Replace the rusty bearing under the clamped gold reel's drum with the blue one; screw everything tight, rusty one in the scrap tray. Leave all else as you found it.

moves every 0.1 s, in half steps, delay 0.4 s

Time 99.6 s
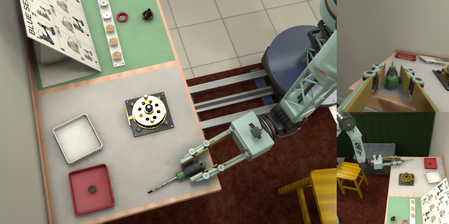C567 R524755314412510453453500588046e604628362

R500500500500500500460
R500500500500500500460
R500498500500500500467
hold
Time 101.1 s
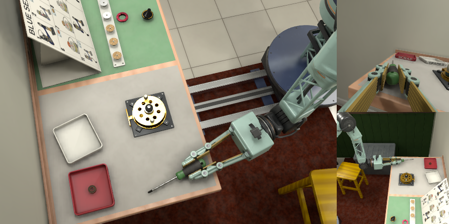C567 R524754314412509453453500588029e604628362

R515456474543552511500
R510454476537552498500
R503450478530552487500
R493442485524548474500
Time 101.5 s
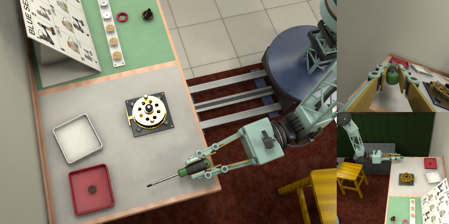C567 R526744311405508469468476591029e616620356

R484438490516546465500
R473430504507540454500
R463424515499534447500
R453424532493526440500
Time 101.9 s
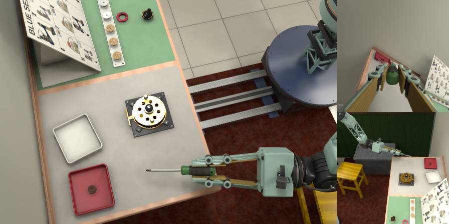C567 R527734307401511508501450587029e632619348

R446428547488520437500
R442434563484514437500
R441440573481508438500
R442452582478504442500
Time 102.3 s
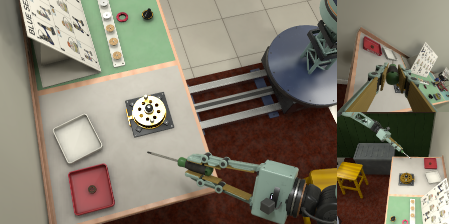C567 R522720307416537539511441580029e631608353

R442464588475500445500
R444476595473498450500
R446484600470498453500
R451494604468498457500
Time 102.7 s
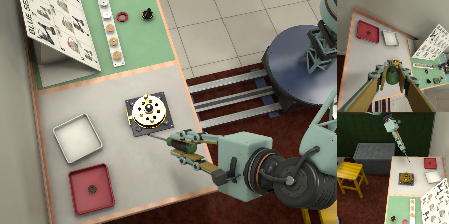C567 R511706318445572542495447585029e616590370

R453500604469496462500
R462510597471496469500
R471518585474498476500
R482522559482500483500
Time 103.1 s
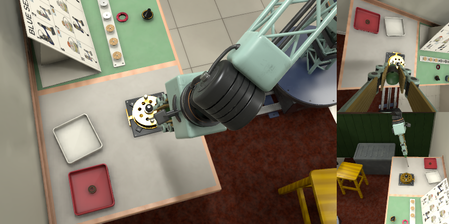C567 R500700336474593525478469592029e599578393

R491524533493500491500
R498522512499500497500
R501514504
hold
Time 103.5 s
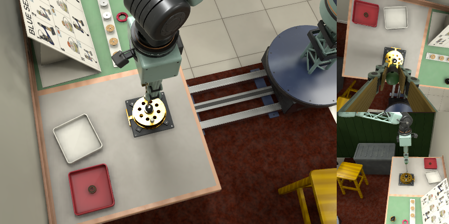C567 R492701355496600504471495596029e586573414

R500502500
hold
hold
R502504501
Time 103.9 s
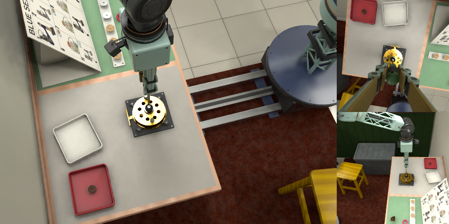C567 R490705359500600500471500596029e582574418

R502510501
R502512501
R502512501
R502512501
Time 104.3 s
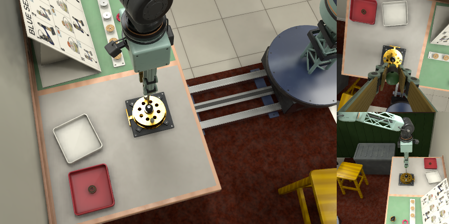C567 R490705360500600500471500596029e582575418

R500514500500506500500
R498510499500534500500
R498506499500564500500
R498506499500580500500
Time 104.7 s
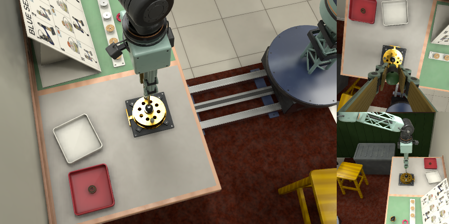C567 R491707360500600500471500596029e582575418

R500506500500582500500
R500506500500584500500
R500506500500584500500
R500506500500584500500
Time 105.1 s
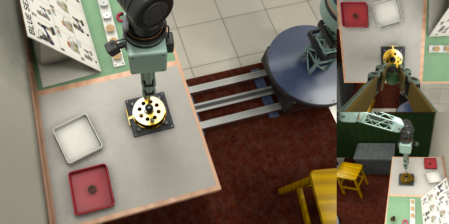C567 R491709359500600500494500600029e581576417

R500506500500584500500
R500506500500584500500
R500506500500584500500
R500506500500584500500
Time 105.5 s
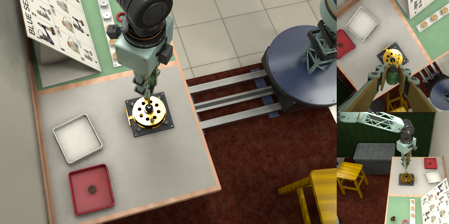C567 R491709359500600500552500585029e581576417

R500506500500584500500
R497506501500584500500
R497506501500584500500
R499506502500584500500
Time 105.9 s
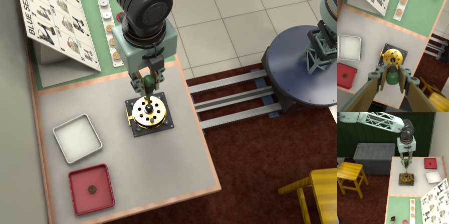C567 R491709359500600500592500540029e581576417

R500506500499584502500
R500506500502584501500
R498506499502584501500
R499506502500582500500
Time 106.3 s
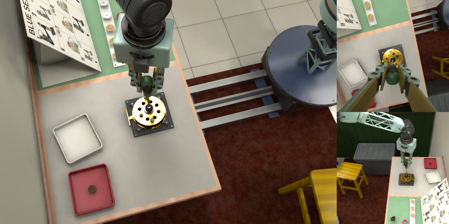C567 R490709359501600500598499480029e581576417

R499506502499584502500
R499506502500584500500
R497506501502584501500
R499506502500584500500
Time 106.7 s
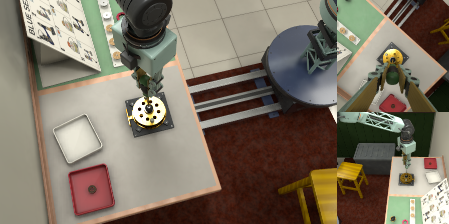C567 R490709359500600500569500428029e581576417

R501506503500584500500
R499506502500584500500
R500506500502584501500
R500506500502584501500
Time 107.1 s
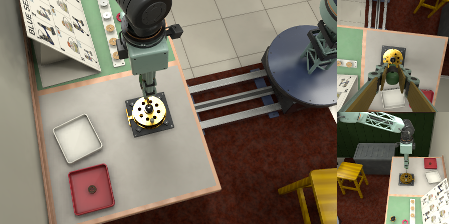C567 R490709359500600500516500401029e581576417

R500506500500584500500
R499506502500584500500
R499506502500584500500
R502506501500584500500
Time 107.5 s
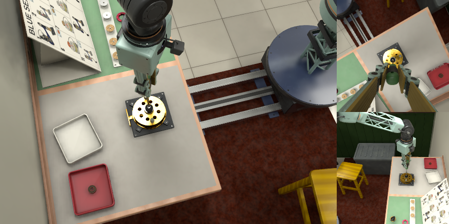C567 R490709360500600500456500410029e581576418

R502506501500582500500
R500506500500584500500
R500506500500584500500
R500506500500584500500
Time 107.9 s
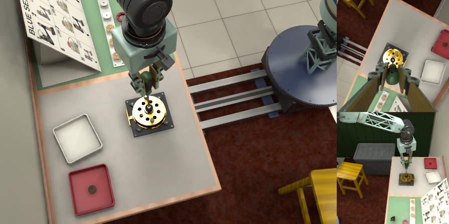C567 R490709360500600500412500452029e581576418

R500506500500584500500
R500506500500584500500
R500506500500574500500
R500506500499544502500
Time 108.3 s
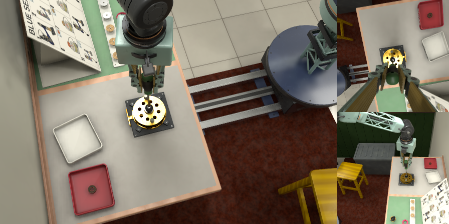C567 R491709360500600500401500510029e581576418

R500506500
hold
hold
R500500500
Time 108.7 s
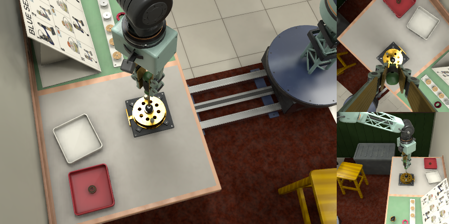C567 R491709360500600500423500563029e581576418

R498494499500494500500
R498494499500466500500
R498496499500436500500
R501500503500420500500
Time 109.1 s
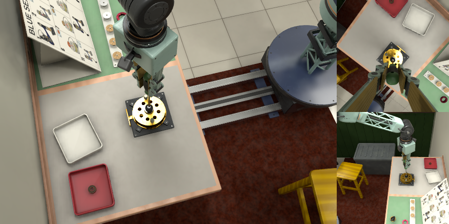C567 R491709360500600500427500568029e582576418

R501500503500416500500
R500500500500416500500
R498500499500418500500
R498500499500418500500
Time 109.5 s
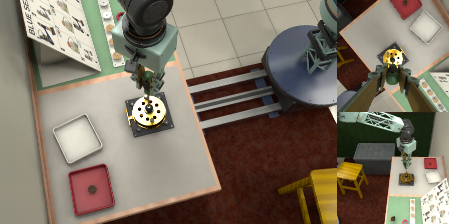C567 R491708360500600500409500542029e582575418

R500500500500416500500
R500500500500416500500
R500500500500418500500
R500500500500418500500
